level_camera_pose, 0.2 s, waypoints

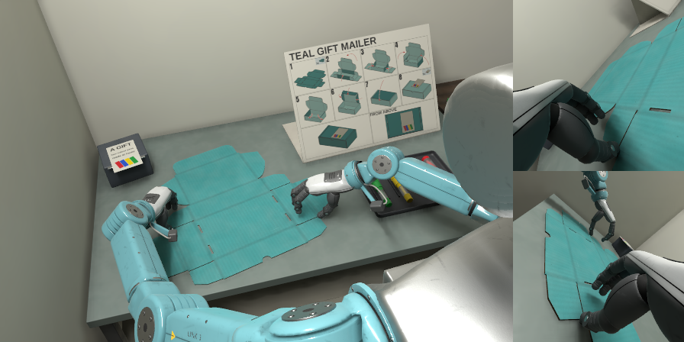R 72 793 728, -30 95 6, -94 -30 17, 38, tips 14 21 125, 21 74 125, 4 75 125. L -271 792 733, 4 95 30, -12 31 -94, 41, tips 17 -18 124, 21 -74 125, 4 -74 125. Base. Camera 1666, -5 67 74, 100 7 0
R518698432470595506406470517038t500500500i500500500m500500500 L432698433504595530488531406041t500500500i500500500m500500500 B500500500

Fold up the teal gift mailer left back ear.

R520698428469595506407469518041t503497500 L434698431504595530487531406046t502506501
